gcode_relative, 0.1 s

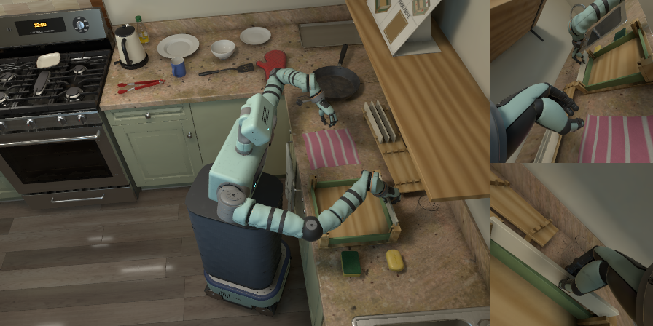R 640 60 1012, 4 9 -100, 94 33 7, 4, tips 14 28 105, 21 44 106, 4 46 105. L 325 316 1127, 14 -5 -99, -92 37 -15, 15, tips 13 -26 104, 18 -53 105, 4 -53 106. Base. Camera 508 -1023 2421, -27 60 -76, 94 34 -7

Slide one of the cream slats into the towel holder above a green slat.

T1 G91 G1 X0.0 Y0.0 Z0.0 A0.0 B0.0 C0.0 S3.8
T2 G91 G1 X0.0 Y0.0 Z0.0 A0.0 B0.0 C0.0 S15.1
